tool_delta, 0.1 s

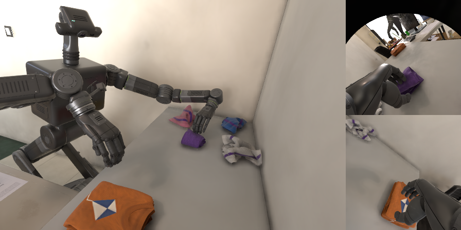R -160 341 454, 0 100 0, 93 0 -38, 50, tips 15 14 124, 21 79 125, 4 79 125, -12 79 122, -28 81 110. L 170 449 867, -17 95 -26, 52 31 80, 35, tips 15 -22 125, 21 -72 125, 4 -72 125, -13 -73 121, -28 -74 110. Base. Camera 1304, 4 40 92, 100 -9 0

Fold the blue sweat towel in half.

R500500500500500500499t500499500m500500500r500499500l500500500 L501497489496499500506t500503500i500497500m500498500r500497500l500497500 B500500500
